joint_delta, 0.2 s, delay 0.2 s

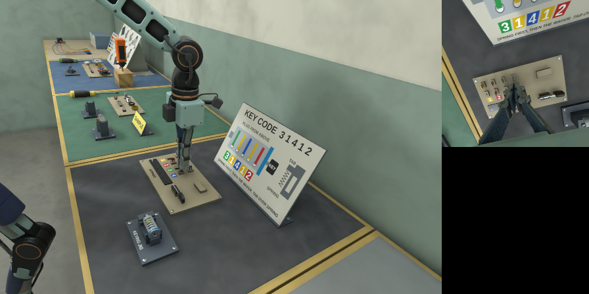R joints -1 57 10 70 -10 54 -18, 647 67 47, 0 0 -100, 50 -87 0, 1. Torso joints 387. Camera 698 -536 437, 7 87 -49, 100 -3 9

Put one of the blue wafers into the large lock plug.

R511474503508503518490499
